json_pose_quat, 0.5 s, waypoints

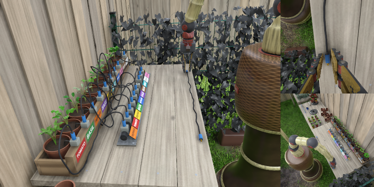R 410 -383 35, 0 -7 -100, 100 -1 0, 22. Base. Camera 524 1026 579, 13 -88 -45, -99 -11 -7
{"arm": {"position": [0.410, -0.383, 0.035], "rotation": [0.023, 0.712, 0.702, -0.025], "gripper": 0.022}, "base": [0.000, 0.000, 0.000]}

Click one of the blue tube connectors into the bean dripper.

{"arm": {"position": [0.410, -0.379, 0.020], "rotation": [0.022, 0.706, 0.707, -0.025]}}
